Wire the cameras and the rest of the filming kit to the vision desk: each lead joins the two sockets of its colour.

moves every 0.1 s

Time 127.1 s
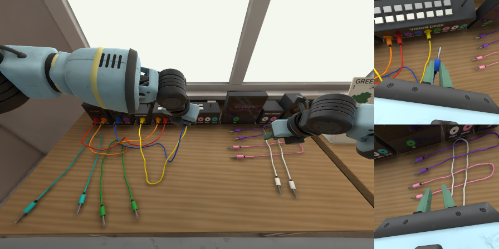C547 R582603328499591541600500502026e641547255 L501595339516591539593500463013e421528296 E500546

L479546530500475500500e513523508
L483544531500477500500e514527508
L489535527501484500500e515524507
L494527521500491501500e513520505
L499513514e508510502
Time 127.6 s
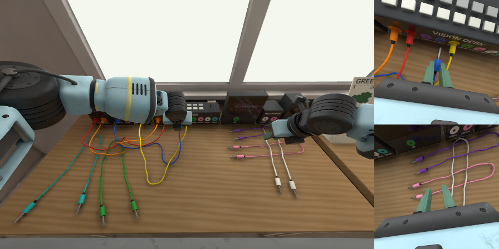C547 R582603328499591541600500502026e641547255 L492618355499591542600501501013e428540300 E500546

L500507507
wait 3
L500500500
hold
hold
L499500502
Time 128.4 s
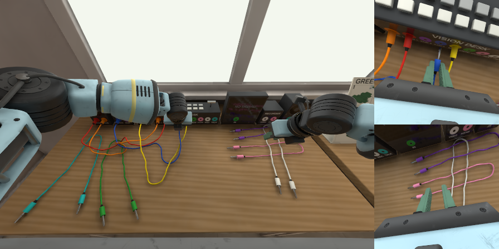C547 R582603328499591541600500502026e641547255 L492620357498591542600501502013e430541300 E500546

L498500505
L499500508
L500500510
L500500513
L500500516
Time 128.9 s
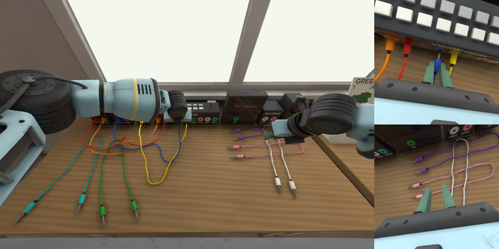C547 R582603328499591541600500502026e641547255 L491620361498591542600501502013e431543300 E500546

L500500517
L500500518501500499500
L499500517
L499500515
hold
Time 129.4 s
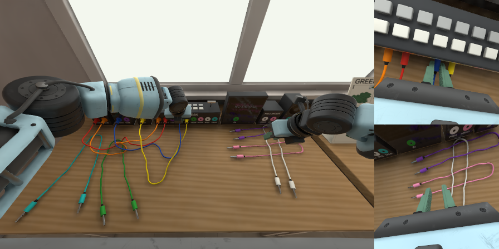C547 R582603328499591542600500502026e641547256 L492621367499591541600501502013e434546302 E500546

hold
L499500507
L499500504
L500500503
hold
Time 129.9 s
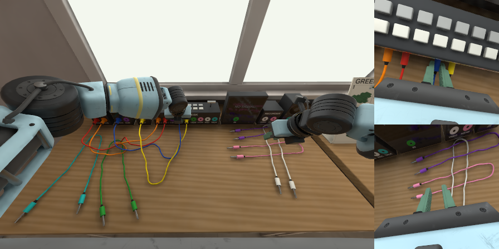C547 R582603328499591541600500502026e641547255 L491621367499591541600500502013e433545301 E500546

hold
L500499501e501495500
L500499500501500500513
L500499499
hold
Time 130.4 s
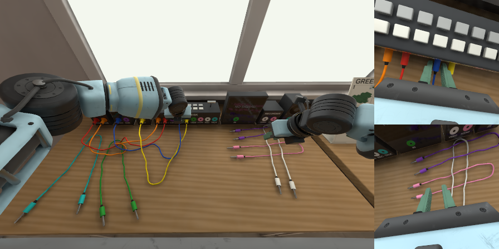C547 R582603328499591541600500502026e641547255 L491620367499591542600500502026e433544301 E500546

hold
L500499499
L500494498
L499486495499500500500
L493474486
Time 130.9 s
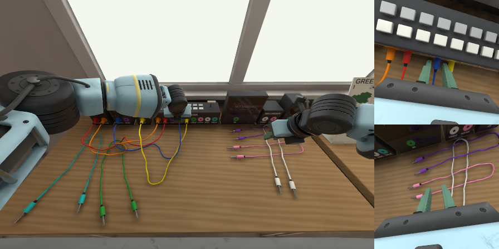C547 R582603328499591541600500502026e641547255 L491617365499591542600500502026e432542300 E500546

L485468477500500500500
L473473471e463472489
L465484466
L461492465
L460495465500500500500
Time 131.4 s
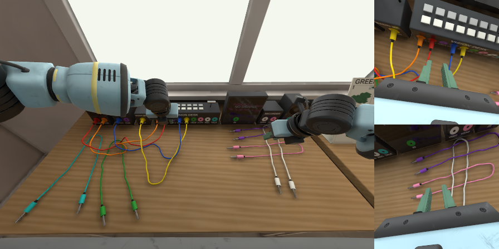C547 R582604328499591541600500502026e641547255 L477606350499591542600500502026e412531294 E500546

L460495465
L461496466e459492476
L468497472
L477498479
L486499487
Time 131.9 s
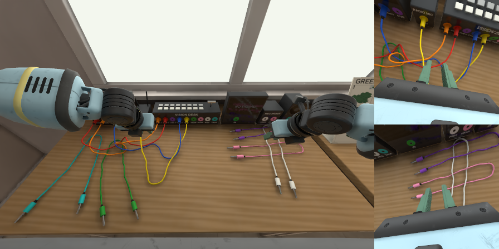C547 R582603328499591541600500502026e641547255 L459603334499590543600500502026e392528283 E500546

L492499494
L497500498
hold
hold
hold
hold
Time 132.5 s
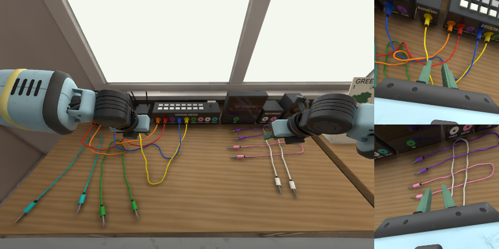C547 R582603328499591541600500502026e641547255 L457603332499591542600500502026e390528281 E500546

B501497500
B502492500
B502487500
B503483500
B504480501
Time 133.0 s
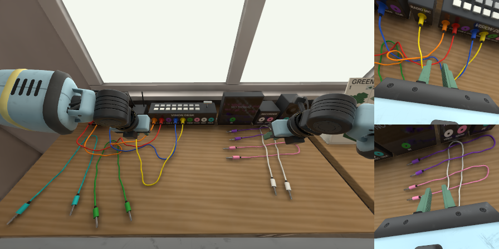C547 R582603328499591541600500502026e640547255 L457603332499591542600500502026e389528281 E500546

B504476501
B505473500
B506470500
B506468501
L500500500 B506465501
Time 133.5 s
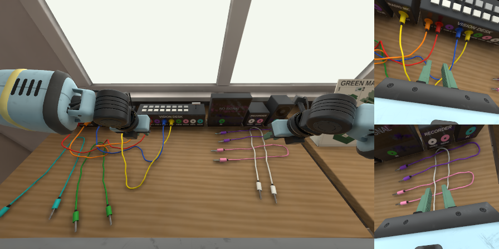C547 R582603328499591541600500502026e641547255 L457603332499591542600500502026e390528281 E500546

B507464500
B507463500
B507462501
B507461501
B507462501
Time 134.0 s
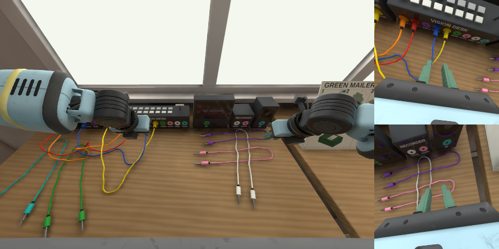C547 R582603328499591541600500502026e639547255 L457603332499591542600500502026e388528281 E500546

B507463500
B507464500
B507465501
B506467501
B506470500
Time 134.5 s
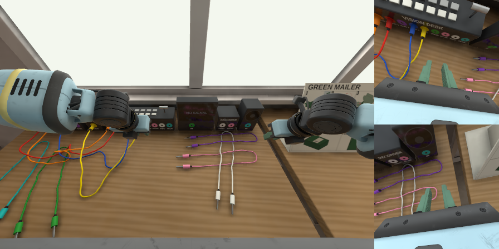C547 R582603328499591541600500502026e639547255 L457603332499591542600500502026e388528281 E500546

B505473500
B504476501
B504480501
B503484500
B502487500
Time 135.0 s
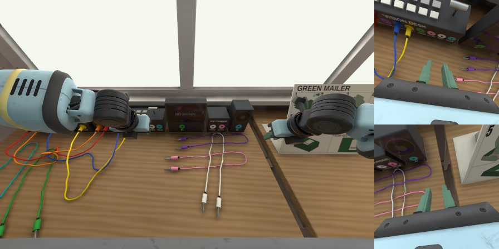C547 R582603328499591541600500502026e640547255 L457603332499591542600500502026e389528281 E500546

B502491500
hold
hold
hold
hold
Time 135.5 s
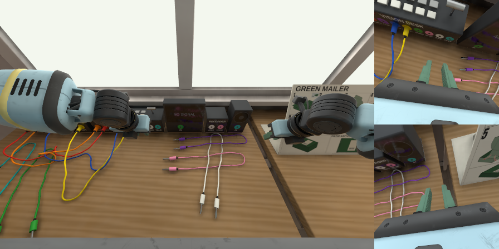C547 R582603328499591541600500502026e642547255 L457603332499591542600500502026e391528281 E500546

hold
hold
hold
L500500500500499500500
L504501500500495500500
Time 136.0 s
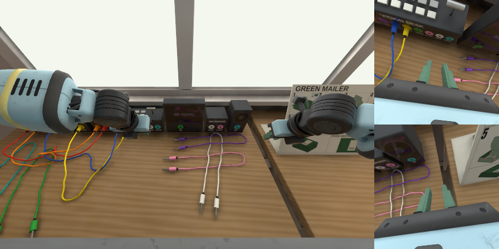C547 R582603328499591541600500502026e641547255 L458603332498591542600500503026e390528281 E500546

L509502500500489500500
L517503501500481500500
L523504501500473500500
L527505501500470500500e547499524
L528505501500469500500e549502522
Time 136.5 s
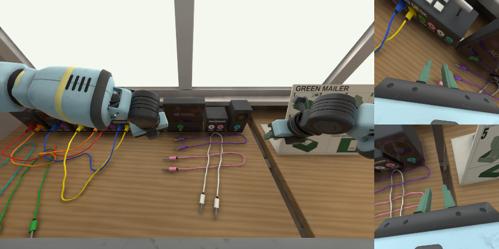C547 R582603328499591541600500502026e641547255 L468605332481591538589500545026e406528291 E500546

L527505501500469500500e548504518
L527505501500469500500
L527506500500469500500
L527504501500470500500
L527505501500470500500
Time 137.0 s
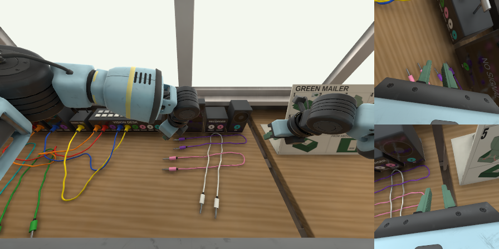C547 R582603328499591541600500502026e641547255 L483608333463590521550500587026e431533299 E500546

L527506501501469500500e543513504
L527506501501469500500e540513501
L527507501500470500500e539516499
L525511500500471499500e535519498
L522514500501473499500e531520497
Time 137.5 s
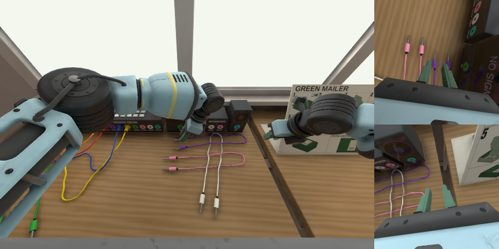C547 R582603328499591541600500502026e641547255 L497612334457590498496500600026e453541300 E500546

L514514499500481500500e522517497
L506513499500490500500
L501510501
L500505502
L500502502
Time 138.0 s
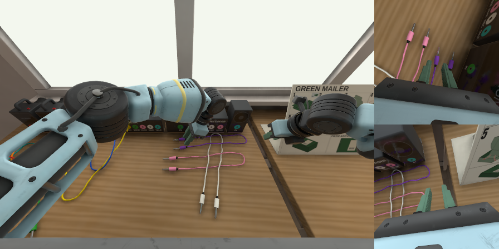C547 R582603328499591541600500502026e641547255 L500617334458590493482499598026e459547299 E500546

hold
hold
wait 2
L496508499500499500497
L492518498
L492527498
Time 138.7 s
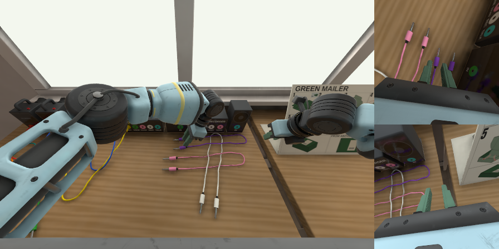C547 R582603328499591541600500502026e641547255 L499620334458590493481499598023e458549299 E500546

L494529500500499500500
L497523501
L499513502
L500505501
L500503500
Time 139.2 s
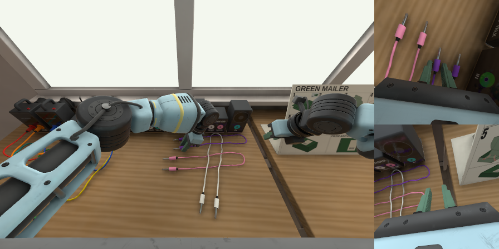C547 R582603328499591541600500502026e641547255 L496631334458590492480499598023e458556299 E500546

hold
L500501500500500500477
hold
hold
hold
hold
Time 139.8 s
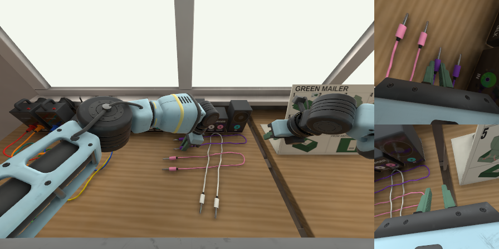C547 R582603328499591541600500502026e641547255 L497631334458590492481500598013e458556299 E500546

hold
L499497500
L499493499500501500500
L500484497500505500500e495484502
L500478495500511500500
L501475493500520500500
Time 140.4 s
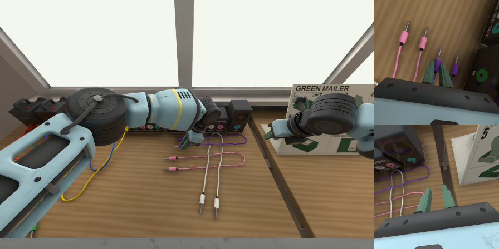C547 R582603328499591541600500502026e641547255 L496625332457590496489499599013e456550300 E500546

R499499500500499500516 L502478489500527500500
R492499502501497499500 L504481485500530500500
R482498504501493498500 L505485481500531500500e490479500
R464495507502487498500 L505488479500531501500e491480499
R450493511503482497500 L506491478499531500500e491483499
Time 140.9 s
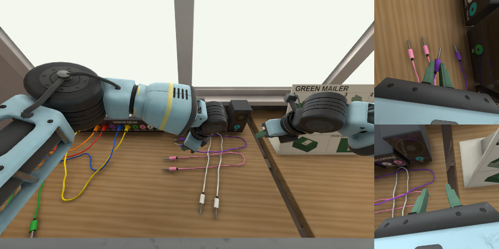C547 R573602330496590543599498513042e638547261 L499615324461590519542499591013e449538300 E500546

R443492512504479496500 L506493477499531500500e490487499
R442492512504479496500 L506493477500531500500e493486498
R442492512504479497500 L507494476500531500500
R442495512504479498500 L507498475499531500500
R442495512505479499500e467496530 L508497476500531500500
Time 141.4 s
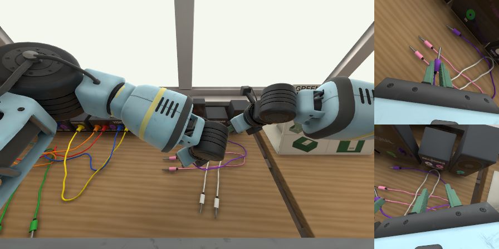C547 R542598336484588545586490550042e622544280 L502612311478590537586500552013e444532299 E500546

R442495512505478498500e465495528 L507497476500531500500
R442496512505478499500e463497526 L507497476500529500500
R442498512505479500500e464500523 L507497477500527500500
R443501511505480500500e463503521 L506498481499519500500
R445503510505481500500e462505519 L504498486499510500500
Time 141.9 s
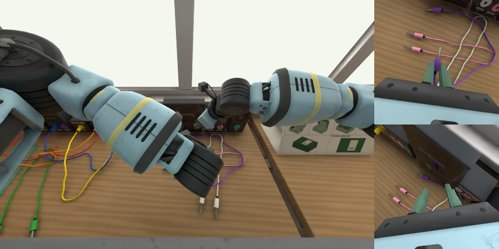C547 R511597341468584544560483578042e602543294 L506611299498590543600500504013e441528298 E500546

R457509507504487500500 L503499491500504500500
R472514505502493500500 L502499495
R488512504
R497508502
R501504501
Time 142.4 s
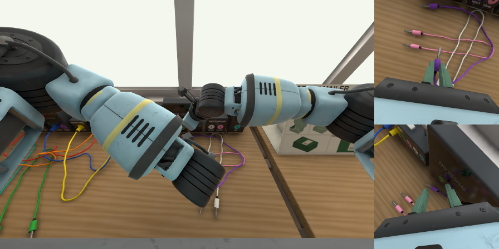C547 R497602344462583542549480585042e592547298 L507610296500590543600500501013e442528298 E500546

hold
hold
R500500500
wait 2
R499504499501499501500
R498510498501497502500
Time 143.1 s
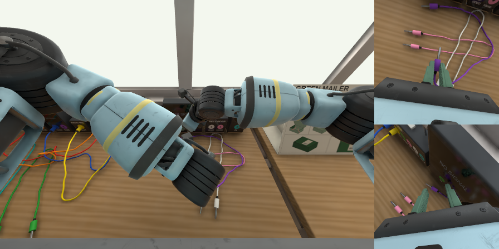C547 R497603344461582542549480585042e592548298 L507610296500590543600500501013e442528298 E500546

R498520499501496503500
R497527501502495503500
R497531501502495504500e503519498
R496531501502494504500
R497531502502494504500
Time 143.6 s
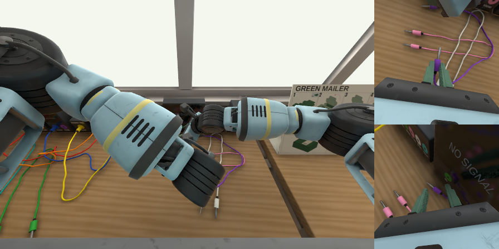C547 R495618344452578540541480589042e594557297 L507610296500590543600500501013e442528298 E500546

R497530503502495504500
R498525504502497503500
R498519504501498502500
R499511505
R500506505
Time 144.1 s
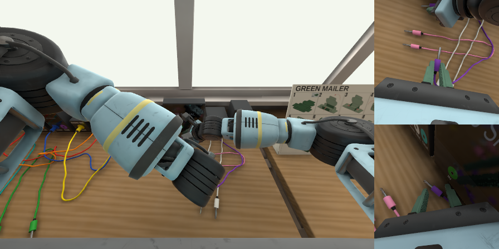C547 R494629346447575539538480590042e593566296 L507610296500590543600500501013e442528298 E500546

hold
R500502500
R500501500500500500460
R500501500500500500460
R500501500500500500464
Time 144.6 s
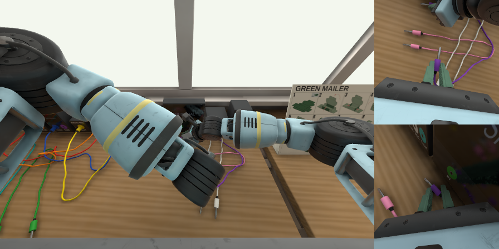C547 R494629346446575539538480590016e592566296 L507610296500590543600500501013e442528298 E500546

hold
hold
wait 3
L493495504
R501501500 L484489509
R501498498 L470479512501500500500e464482493
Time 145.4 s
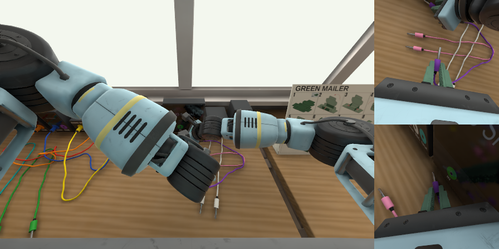C547 R494629346446575539538480590013e592566296 L505609297500590543600500501013e438526298 E500546

R500493496499501499500 L459471514e450476487
R500484494499505499500 L453466515501500500500e441477481
R499478492498510500500 L452466516501500501500e439482477
R497474492496518500500 L452465518501500501500e440484471
R494477491494525499500 L452466519501500501500e442489467
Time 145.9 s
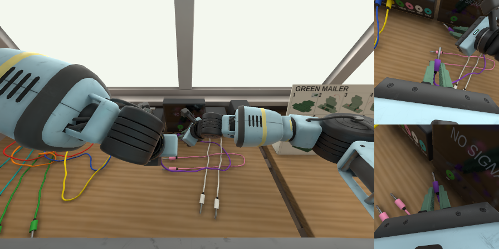C547 R494621343453577544551483584013e593563297 L480591306500590545600500501013e407515287 E500546

R488479489494528500500 L452466518e445494464
R483482489494529501500e466494510 L452467515502499500500e450499463
R481486489494529501500 L452467510e453506462
R479487489494529502500 L452468507e455515463
R478491489494528503500 L451472508501500501500e460521465
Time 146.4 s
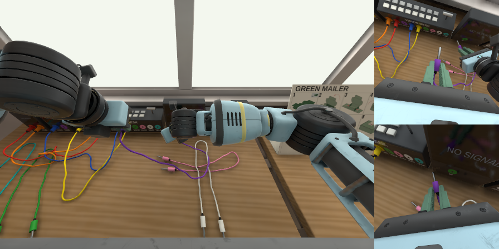C547 R486611337479582553588492548013e574561301 L454573313500589546600500501013e380517266 E500546

R477492489494528503500 L450476512502500501500e467526469
R477493489494527503500 L450482519
R477493490496525504500 L452489524
R481495492498517503500 L462495523501500500500
R486496494499509502500 L474498518
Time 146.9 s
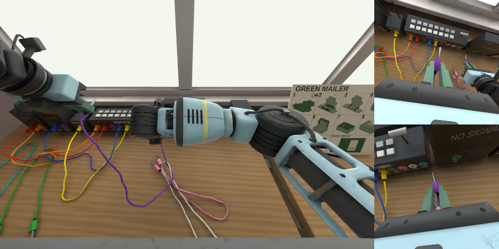C547 R474607332498586551600500505013e553562300 L429565322500588548600500501013e367529252 E500546

R492498497499504501500 L485499509
R496499499 L493499502
hold
hold
L500500500
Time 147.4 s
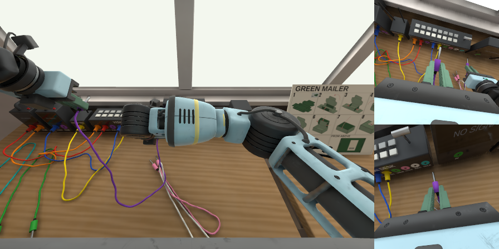C547 R471607331499586550600500501013e549562300 L424564325499588548600500501013e366530250 E500546

hold
hold
hold
B500503500
B500507500
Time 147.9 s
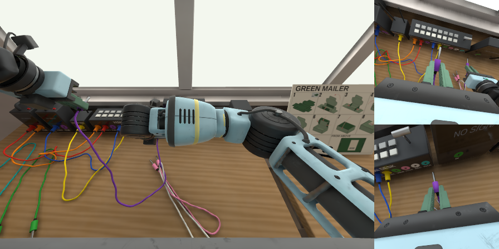C547 R471607331499586550600501501013e549562300 L424564325499588548600500501013e365530250 E500546

B500512500
B500517500
B500522500
B499525500
B499528500
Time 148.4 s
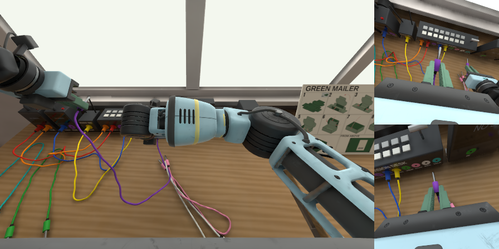C547 R471607331499586550600501501013e549562300 L424564325499588548600500501013e365530250 E500546

B500531500
B500534501
B500536501
B499537500
B499538500
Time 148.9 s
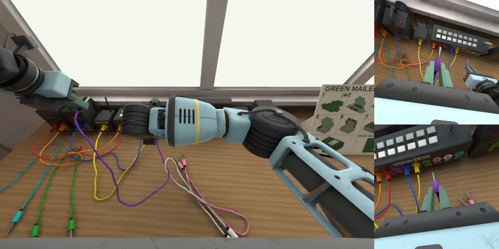C547 R471607331499586550600500501013e552562300 L424565325499588548600500501013e368530250 E500546

B500538500
B500537500
B500535500
B499533500
B499531501
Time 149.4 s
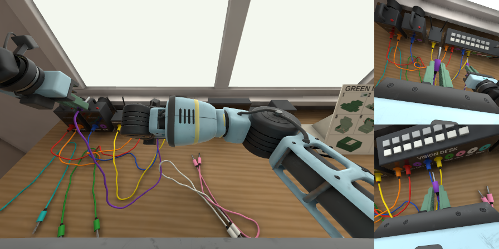C547 R471607331499586550600500501013e551562300 L424565325499588548600500501013e367530250 E500546

B500528501
B500525500
B500520500
B500516500
B500512500
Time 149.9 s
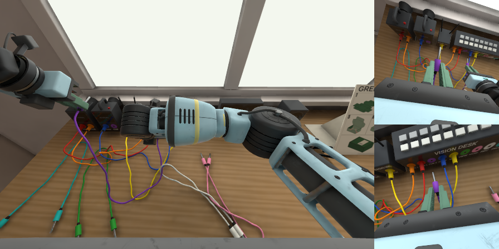C547 R471607331499586550600500501013e550562300 L424564325499588548600500501013e366530250 E500546

B500507500
hold
L501500500
hold
hold
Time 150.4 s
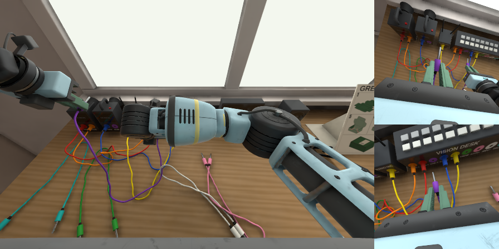C547 R471607331499586550600501501013e549562300 L424564325499587548600500501013e365530250 E500546

hold
hold
hold
hold
hold
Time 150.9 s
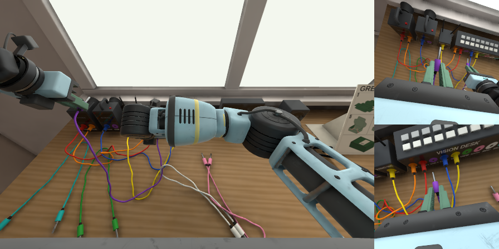C547 R471607331499586550600500501013e549562300 L424565325499588548600500501013e365531250 E500546

hold
hold
hold
R499507509 L498507502
R499515519 L496517504499500500500
R499523526 L492534508
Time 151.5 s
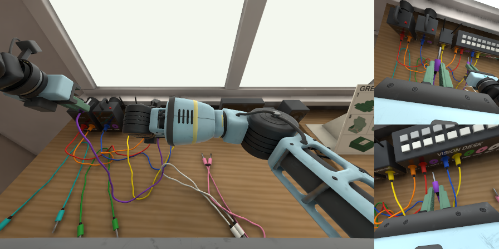C547 R471610335499587550600500501013e549563300 L423568325499588548600500501013e365532250 E500546

R499525528 L488547511498500500500
R500519521 L486553512498500500500
R500511511 L486554512498500500500e498515501
L487553513498500500500e499512504
R500501501500501500500 L488552514e503511508
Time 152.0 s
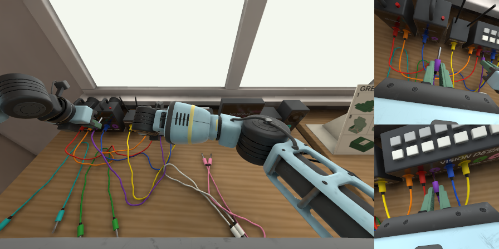C547 R471618344499587550600500501013e547567298 L417593331499589545600500501013e364541251 E500546

R500500500 L489552517498500500500
L491550520
L494540520499500500500
L497526518
L500514512
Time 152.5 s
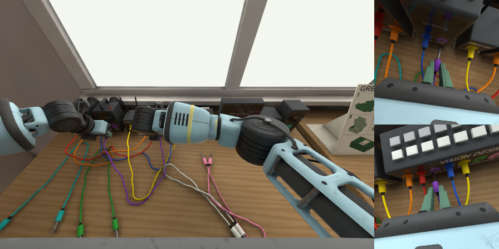C547 R471618344500587550600500500013e546567298 L412618340499591542600500501013e368546259 E500546

L501507507
L500502503
hold
L500500500
hold
hold
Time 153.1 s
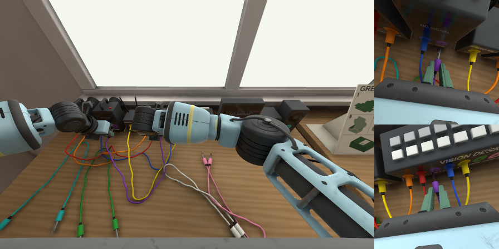C547 R471618344500587550600500500013e546567298 L412620343499591542600500501013e369547261 E500546

R500500499507500500500
R500500497513500500500
R501500495512500500500e505500501
R503501496509500500500e505499501
R503501498
